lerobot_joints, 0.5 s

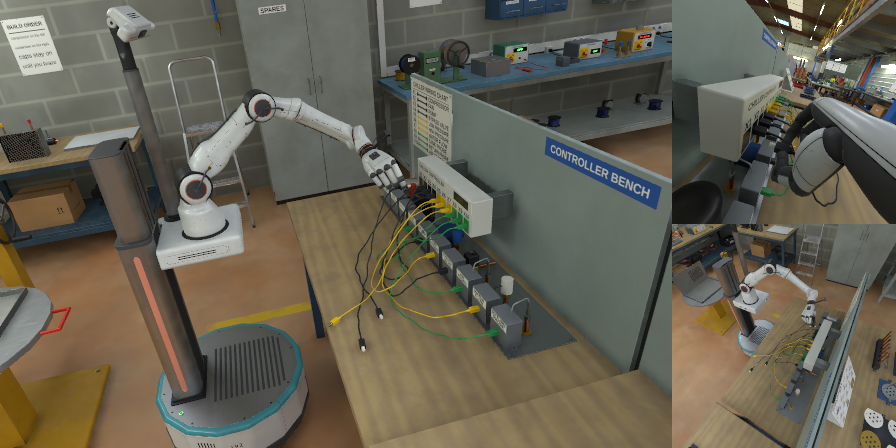R joints -12 46 79 135 -84 -10, 800 -78 189, 40 -36 -84, -8 -93 36, 2, tips 26 50 154, 26 83 157, 9 64 89, -14 61 79, -32 60 72. Torso joints 546. Base. Camera 284 -1569 912, 14 87 -47, 97 -22 -11
{"j1.pos": -12.3, "j2.pos": 46.0, "j3.pos": 78.6, "j4.pos": 134.5, "j5.pos": -84.1, "j6.pos": -9.5, "grip.pos": 2, "thumb_x.pos": 25.6, "thumb_y.pos": 50.3, "thumb_z.pos": 154.4, "index_x.pos": 25.6, "index_y.pos": 83.0, "index_z.pos": 156.5, "middle_x.pos": 9.0, "middle_y.pos": 64.2, "middle_z.pos": 88.6, "ring_x.pos": -14.5, "ring_y.pos": 60.9, "ring_z.pos": 78.7, "little_x.pos": -32.0, "little_y.pos": 59.7, "little_z.pos": 71.6, "t1.pos": 546.4, "forward.pos": 0.0, "left.pos": 0.0, "turn_left.pos": 0.0}

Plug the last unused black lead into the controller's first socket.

{"j1.pos": -11.3, "j2.pos": 48.5, "j3.pos": 73.5, "j4.pos": 131.2, "j5.pos": -78.5, "j6.pos": -16.8, "grip.pos": 0, "thumb_x.pos": 27.6, "thumb_y.pos": 67.4, "thumb_z.pos": 145.9, "index_x.pos": 28.5, "index_y.pos": 66.0, "index_z.pos": 147.0, "middle_x.pos": 9.0, "middle_y.pos": 64.2, "middle_z.pos": 88.7, "ring_x.pos": -14.6, "ring_y.pos": 60.9, "ring_z.pos": 78.4, "little_x.pos": -31.4, "little_y.pos": 59.7, "little_z.pos": 72.0, "t1.pos": 546.5, "forward.pos": 0.2, "left.pos": 0.0, "turn_left.pos": 0.0}
